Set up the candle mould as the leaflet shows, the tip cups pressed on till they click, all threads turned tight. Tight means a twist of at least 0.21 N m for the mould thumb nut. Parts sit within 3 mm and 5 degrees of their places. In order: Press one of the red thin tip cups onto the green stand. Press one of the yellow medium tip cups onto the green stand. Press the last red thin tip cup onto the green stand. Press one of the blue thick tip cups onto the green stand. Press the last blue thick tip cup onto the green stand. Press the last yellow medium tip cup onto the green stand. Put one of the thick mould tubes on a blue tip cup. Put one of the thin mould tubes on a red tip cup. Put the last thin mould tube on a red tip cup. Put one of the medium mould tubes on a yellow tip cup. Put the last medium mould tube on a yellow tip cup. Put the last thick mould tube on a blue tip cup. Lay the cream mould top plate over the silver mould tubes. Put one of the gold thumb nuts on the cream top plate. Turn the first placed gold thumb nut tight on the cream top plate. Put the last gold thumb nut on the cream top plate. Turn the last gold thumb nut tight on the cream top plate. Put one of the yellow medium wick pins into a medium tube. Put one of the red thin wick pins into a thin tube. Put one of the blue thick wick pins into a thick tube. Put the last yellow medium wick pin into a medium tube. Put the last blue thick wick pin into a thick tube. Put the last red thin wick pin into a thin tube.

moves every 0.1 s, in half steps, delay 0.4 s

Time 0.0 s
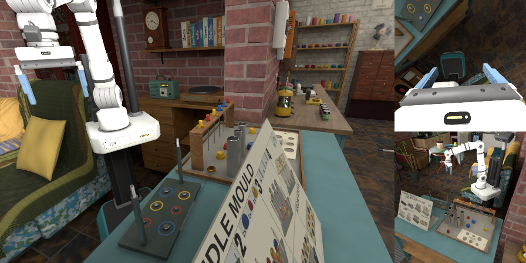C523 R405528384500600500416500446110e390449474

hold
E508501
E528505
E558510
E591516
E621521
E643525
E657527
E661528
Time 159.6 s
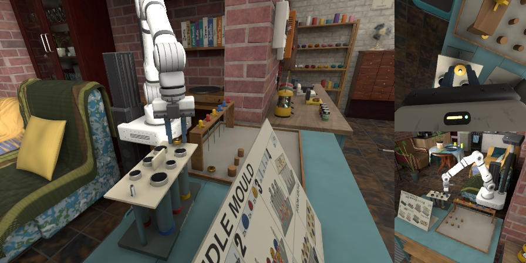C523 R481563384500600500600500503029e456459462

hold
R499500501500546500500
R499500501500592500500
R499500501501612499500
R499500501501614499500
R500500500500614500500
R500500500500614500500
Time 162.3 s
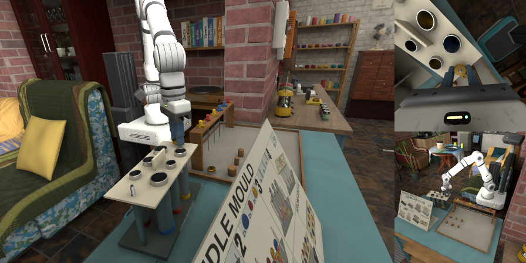C523 R481563384500600500469500595029e457459462

R497500500501614499500
R497500500501606499510
R497500500500568500508
R499500501501526501500
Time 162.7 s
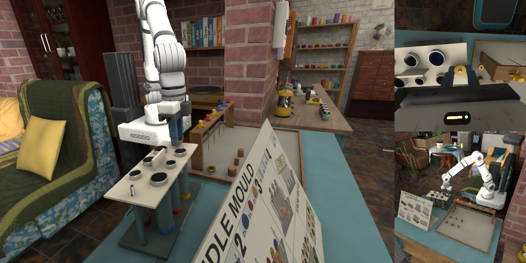C523 R481563384500600500548500588029e456459462

hold
hold
hold
R500500500500454500500
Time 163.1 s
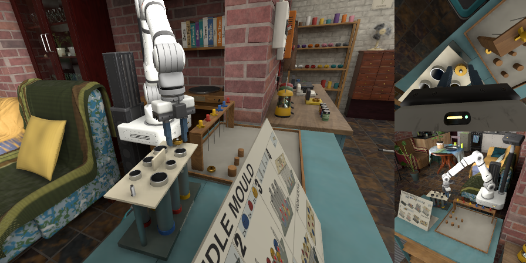C523 R481563384500600500585500553037e456459462

R500500500500408500500
R500500500499388499500
R500500500499388499500
R500498500500386500500
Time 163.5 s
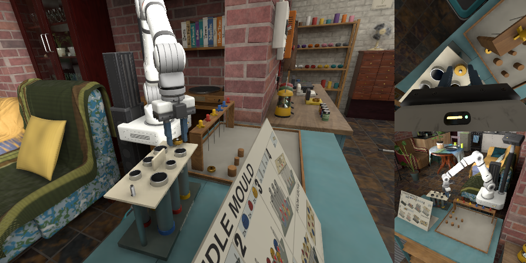C523 R481563384500600500578500562037e457459462

R500500500500386500500
R500500500500386500500
R500500500500386500500
R500500500500386500500
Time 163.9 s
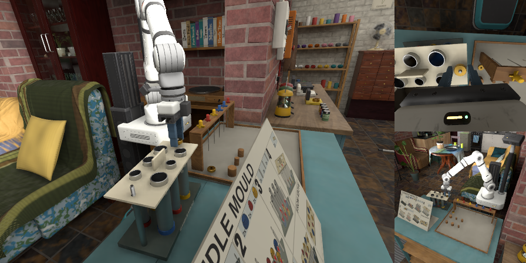C523 R481563384500600500508500600037e456459462

R500500500500386500500
R500500500500386500500
R500498500500386500500
R500500500500386500500
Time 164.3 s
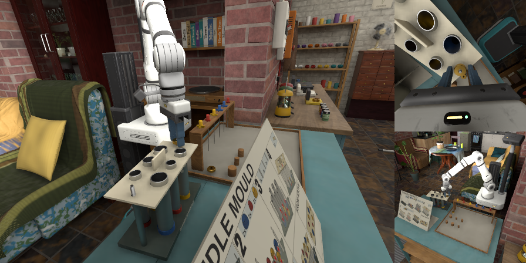C523 R481564384500600500432500574037e456460462

R500500500499386499500
R499500501499386499500
R499498501499386501500
R500498500499386501500
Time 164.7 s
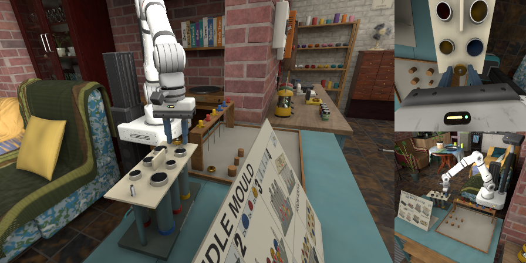C523 R481563384500600501400500500037e457460462

R501500499500386500500
R499500499500386500500
R499500499500386500500
R500500500500386500500
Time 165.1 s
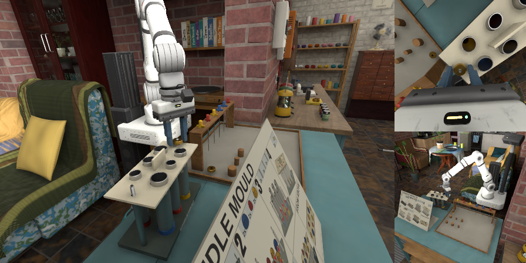C523 R481563384500600500432500427037e456459462

R500500500500388500500
R500500500499388499500
R499500501499386499500
R499500501499386501500
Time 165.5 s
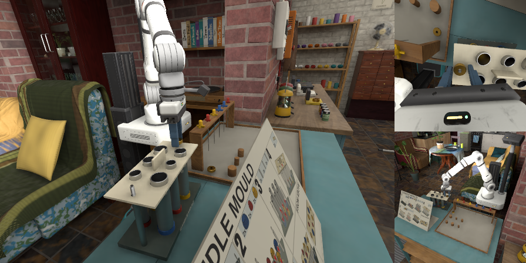C523 R481563384500600500507500400037e457460462

R500500500499386501500
R503498500500386500500
R500498500500394500500
R500500500500432500500
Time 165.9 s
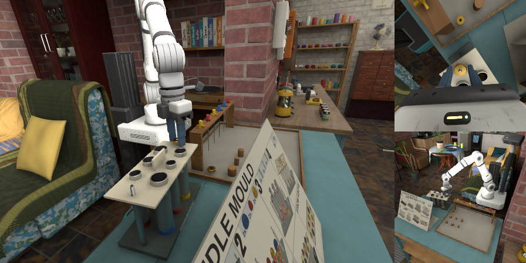C523 R480564384500600500578500437037e456459462

R500500500499474499500
R500500500
R499500501500500500487
R500500500
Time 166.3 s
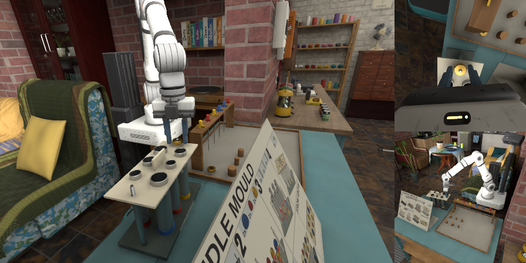C523 R481563384500600500600500502037e457459462

hold
hold
hold
hold
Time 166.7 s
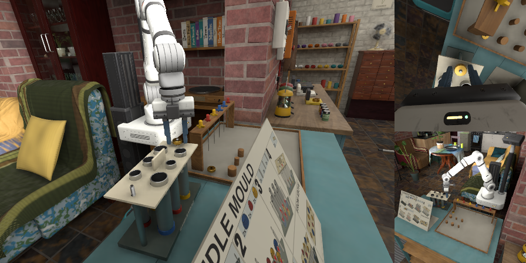C523 R481564384500600500600500504032e456459462

R500500500500500500494
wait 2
R500500500500546500500
R500500500500592500500
R500500500501612499500
R500500500501612499500
R500500500500614500500
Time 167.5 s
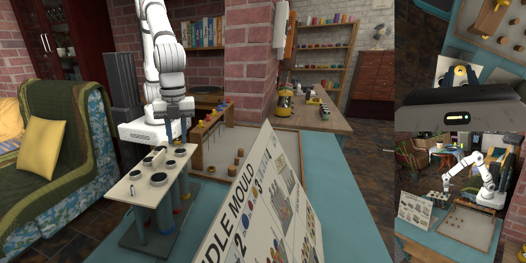C523 R481564384500600500600500501029e457459462

R500500500500614500500
R500500500500614500500
R500500500500614500500
R500500500501614499500
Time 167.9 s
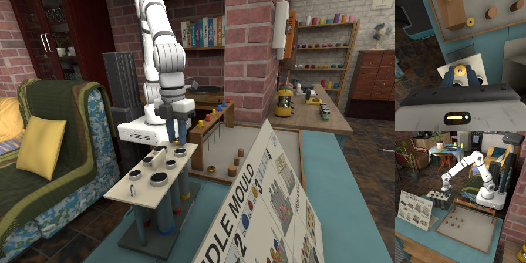C523 R481564384500600500571500429029e457459462

R500500500501614499500
R500500500500614500500
R500500500501614501500
R500500500501614499500
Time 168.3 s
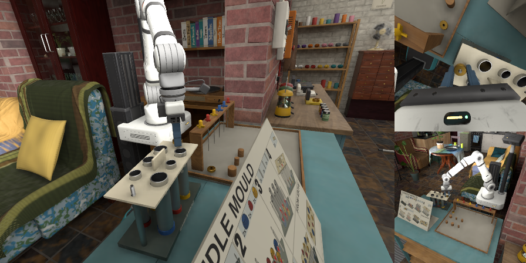C523 R481564384500600500496500400029e456459462

R500500500501614499500
R500500500501614499500
R499500499501614499500
R499500499500614500500
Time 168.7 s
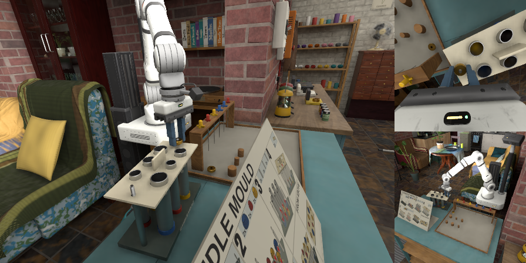C523 R481564384500600500424500435029e457459462

R499500499500614500500
R499500499500614500500
R499500499500614500500
R499500499500614500500
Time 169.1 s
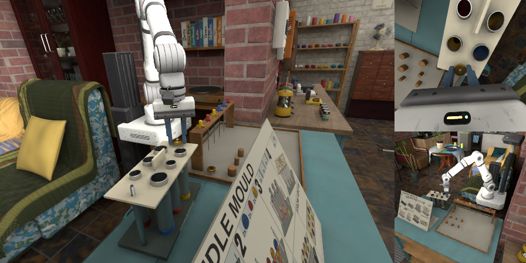C523 R481564384500600500401500511029e457459462

R499500499500614500500
R499500499501614499500
R499500499501614499500
R499500499500614500500
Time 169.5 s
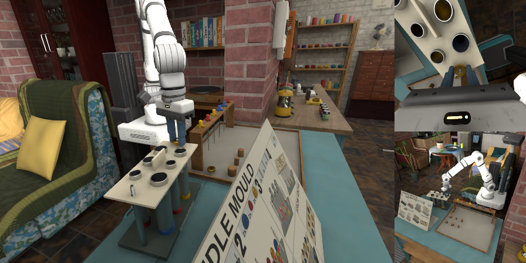C523 R481564384500600500441500581029e457459462

R499500499501614501500
R499500499501614501500
R499500499500606500510
R499500499500568500508
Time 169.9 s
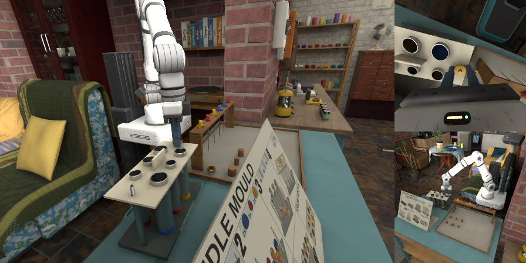C523 R481564384501600500519500598029e456459462

R499500499500526500500
hold
R500500503500500500500
hold
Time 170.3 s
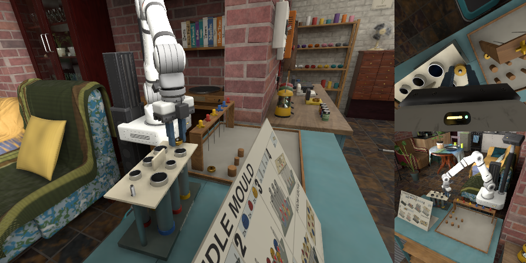C523 R481564384501600500582500558029e456460462

R500498500
hold
hold
hold
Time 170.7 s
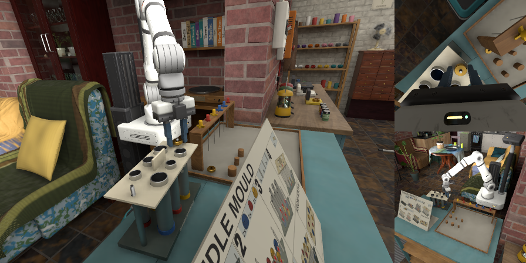C523 R481564384500600500585500553037e456459462

hold
R500500500500454500500
R500500500500408500500
R500500500500388500500
R500500500500388500500
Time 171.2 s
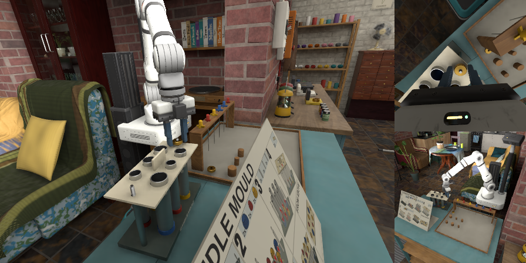C523 R481564384500600500585500553037e456460462

R500500500499386499500
R500500500499386499500
R500500500499386501500
R500500500499386501500
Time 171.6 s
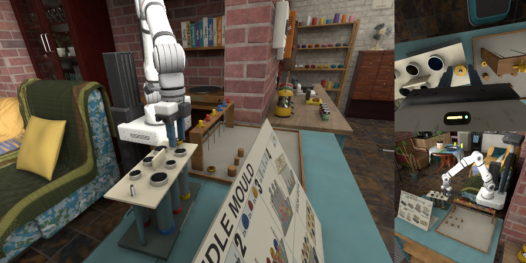C523 R481564384500600500528500596037e457460462

R500500500500386500500
R500498500500386500500
R500498500500386500500
R500500500500386500500
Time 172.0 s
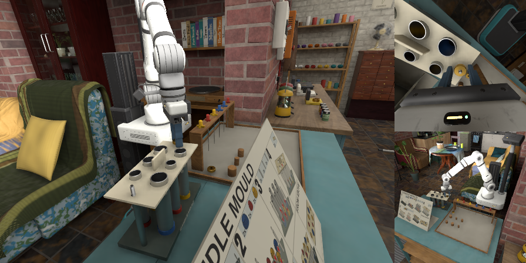C523 R481564384500600500449500586037e457460462

R500500500500388500500
R500500500500388500500
R500500500500386500500
R500500500500386500500
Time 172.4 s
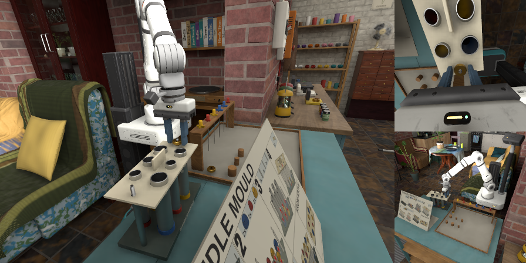C523 R481564384500600500402500520037e457460462

R499500501500386500500
R499500501500386500500
R500500500497386500500
R500500500497386500500
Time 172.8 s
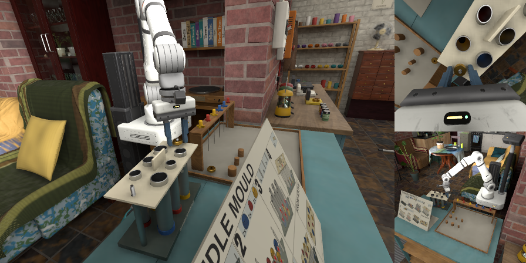C523 R481564384500600500418500443037e457460462

R500498500500386500500
R500498500500386500500
R500500500500388500500
R500500500500388500500
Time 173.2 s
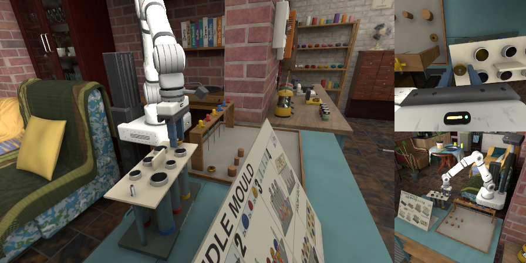C523 R481564384500600500487500401037e456459462

R500500500500386500500
R500500500499386499500
R500500500497386500500
R500498500499394501500
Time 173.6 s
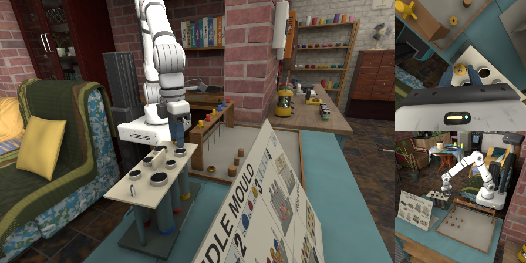C523 R481564384500600500563500422037e457460462

R500500500500432500500
R500500500500474500500
hold
R500500500500500500487
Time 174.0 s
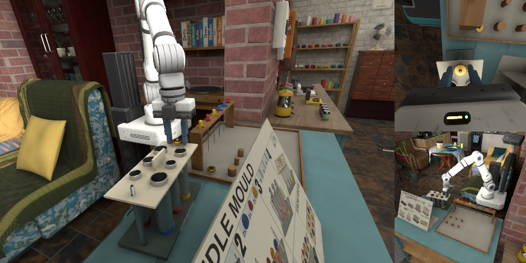C523 R481564384500600500600500492037e457460462

R500500500
hold
hold
hold
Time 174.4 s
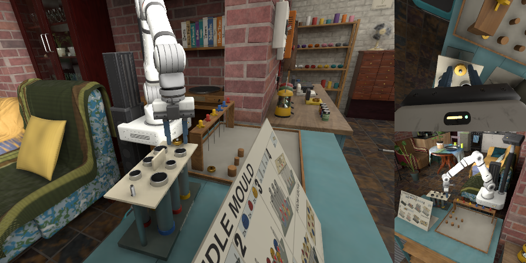C523 R481564384500600500600500504037e457460462

hold
R500498500500500500495
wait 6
R499496501500546500500
R499496501500592500500
R499498501500612500500
R500498500500612500500
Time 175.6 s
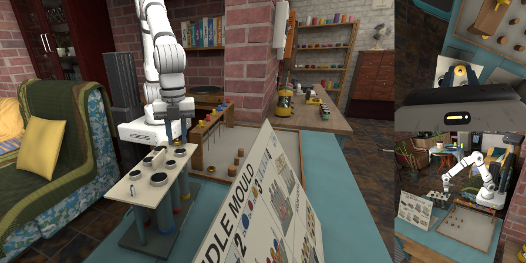C523 R481564384500600500600500504029e457460462

R500498500500614500500
R500498500501614499500
R500498500501614499500
R500498500500614500500
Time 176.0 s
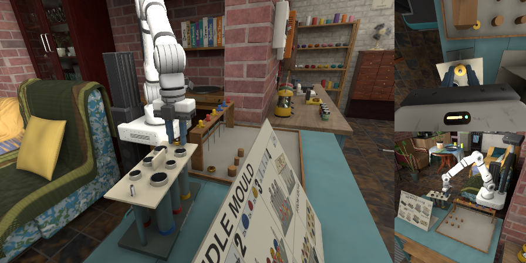C523 R481564384500600500583500445029e457459462

R500498500500614500500
R500498500500614500500
R500498500500614500500
R500498500501614499500
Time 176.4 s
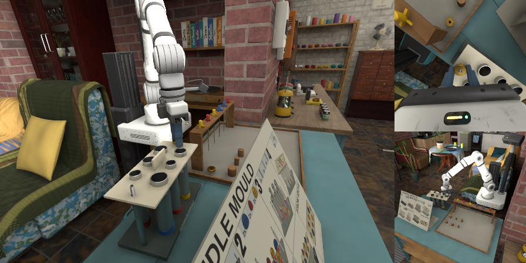C523 R481564384501600500516500401029e456460462

R500498500501614499500
R499498499500614500500
R499498499500614500500
R499498499500614500500
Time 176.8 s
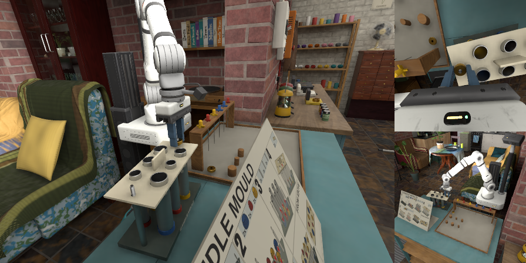C523 R481564384500600500439500421029e457459462

R499498499501614499500
R499498499500614500500
R500498500500614500500
R500498500500614500500
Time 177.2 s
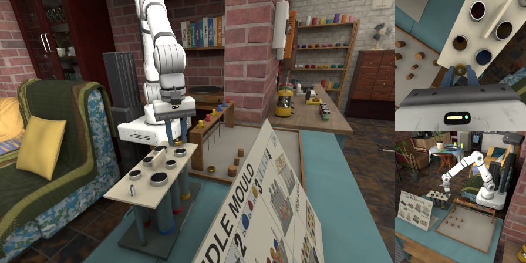C523 R481564384500600500400500491029e457459462

R500498500500614500500
R500498500500614500500
R500498500501614499500
R500498500501614499500
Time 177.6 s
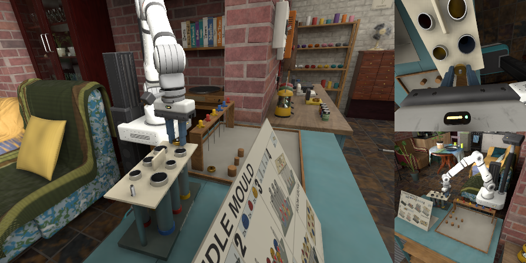C523 R481564384500600500426500567028e457460462

R500498500500614500500
R500498500500614500500
R500498500500614500500
R500498500501606499510
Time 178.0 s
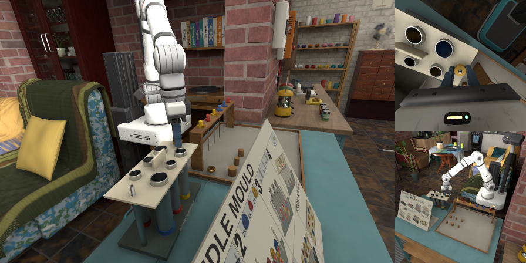C523 R481564384500600500499500600029e456460462

R500498500501568499508
R499498499500526500500
hold
hold
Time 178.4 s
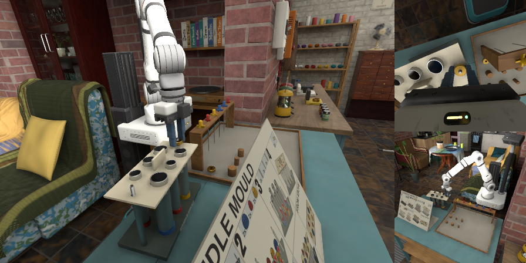C523 R481564384500600500572500569028e456459462

hold
hold
hold
hold
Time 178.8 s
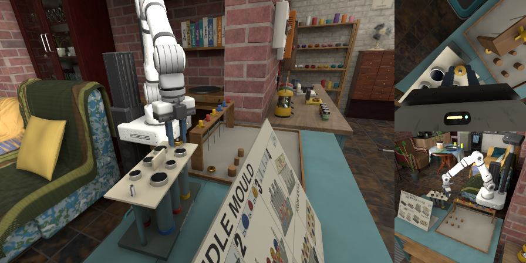C523 R481564384500600500585500553028e456459462

hold
hold
hold
R501502501
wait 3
R500498500500456500500
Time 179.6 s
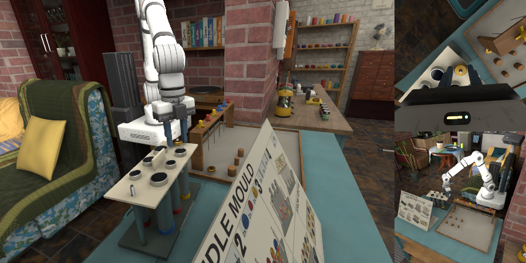C523 R481564384500600500585500553036e456459462

R500500500500410500500
R500500500500388500500
R499500499500386500500
R499498499500386500500
R500500500500386500500
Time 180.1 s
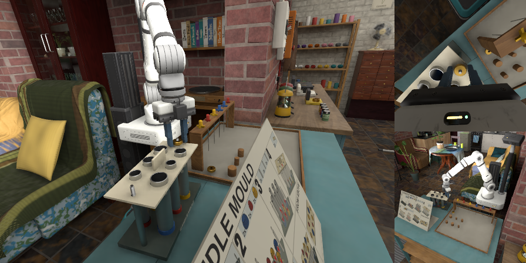C523 R481564384500600500572500570036e457460462

R500500500500386500500
R500500500500386500500
R500498500500386500500
R499500501500386500500
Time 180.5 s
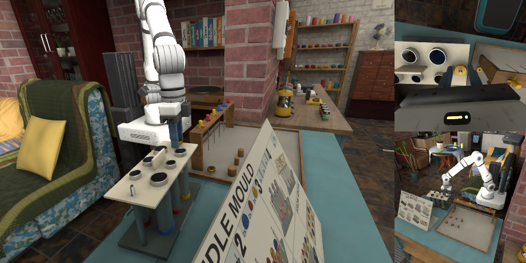C523 R481564384500600500498500600036e457460462

R500500500499386499500
R500500500499386499500
R500498500499386501500
R500500500499386501500
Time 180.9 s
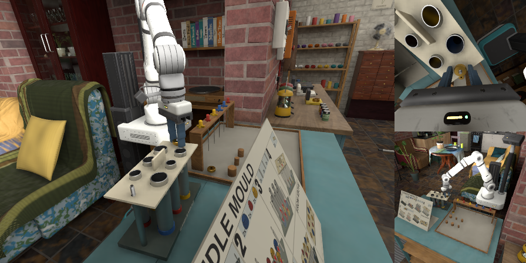C523 R481564384500600500425500566036e457460461

R500500500500388500500
R500500500500388500500
R500498500500386500500
R500500500500386500500
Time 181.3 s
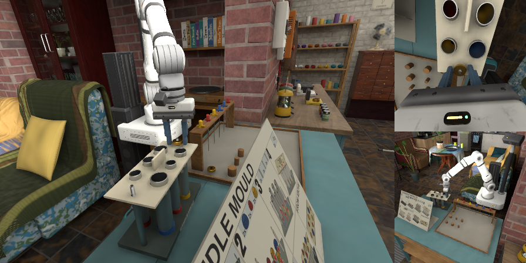C523 R481564384500600500401500490036e457460462

R500500500500386500500
R500500500499386501500
R500498500497386500500
R499500501500386500500
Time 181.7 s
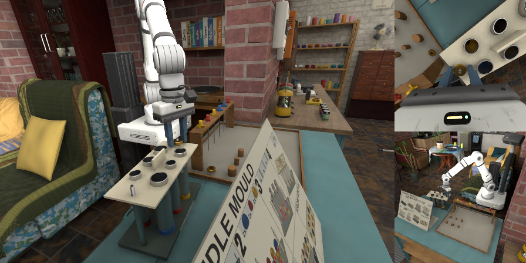C523 R481564384500600500439500420036e457460461

R499500501500386500500
R500500500500386500500
R500498500500386500500
R500500500500386500500
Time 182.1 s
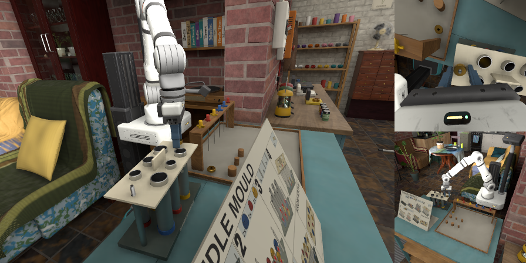C523 R481564384500600500517500401036e457460462

R500500500499388499500
R500500500499394499500
R500498500500432500500
R500500500500474500500
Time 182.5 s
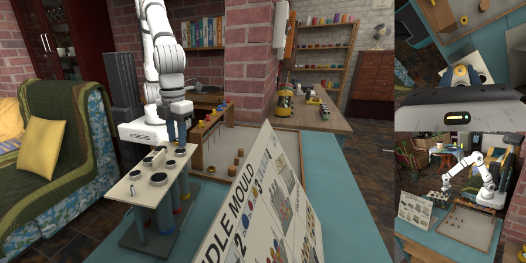C523 R481564384500600500584500446036e457460461

hold
R500500500500500500480
hold
R500500500
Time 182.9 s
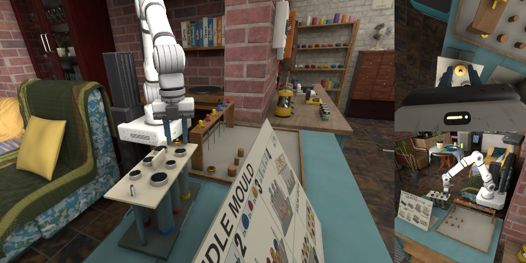C523 R481564384500600500600500503036e457460462

hold
hold
hold
R499500501500538500500
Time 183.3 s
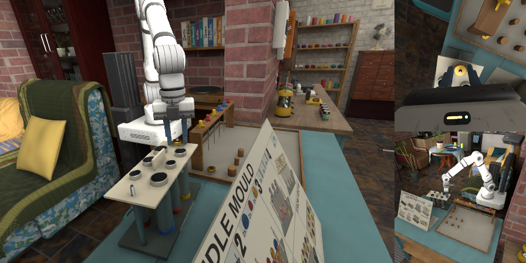C523 R481564384500600500600500504029e457460461

R499500501500576500500
R499500501500594500500
R499500501500596500500
R500500500500596500500
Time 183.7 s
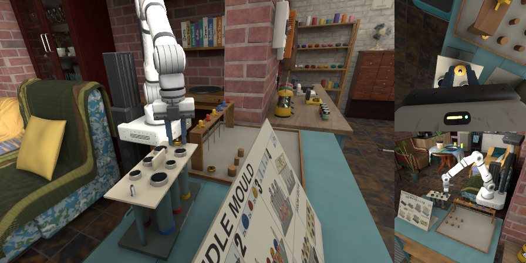C523 R481564384500600500600500494028e457460462

R500500500500594500500
R500500500500594500500
R500500500500594500500
R500500500501596499500
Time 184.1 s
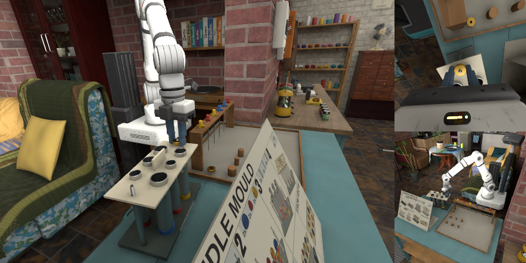C523 R481564384500600500574500433028e457460462

R500500500501592499500
R500500500501578499500
R500500500501562501500
R500500500501556501500
